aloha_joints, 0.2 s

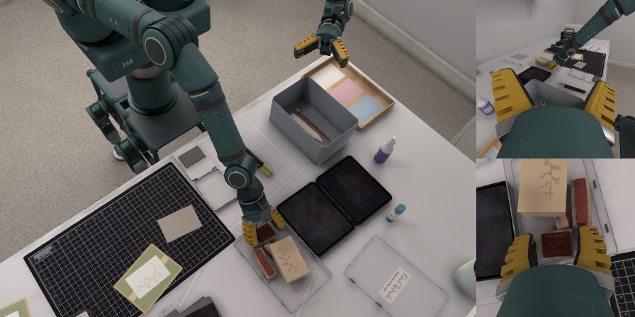R joints -17 85 -32 60 156 -2 45, 794 -108 28, 65 -6 -76, -9 -100 0, 59. L joints 37 43 4 104 74 72 17, 562 259 245, 48 -87 -7, -87 -47 -15, 87. Torso joints 114. Camera 991 -418 1037, -36 34 -87, 64 77 4
[0.639, 0.746, 0.065, 1.817, 1.297, 1.249, 0.290, 1.00, -0.296, 1.476, -0.562, 1.055, 2.721, -0.042, 0.782, 0.68, 0.114]

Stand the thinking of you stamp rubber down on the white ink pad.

[0.639, 0.746, 0.065, 1.816, 1.297, 1.249, 0.290, 1.00, -0.296, 1.492, -0.571, 1.044, 2.726, -0.040, 0.792, 0.46, 0.114]
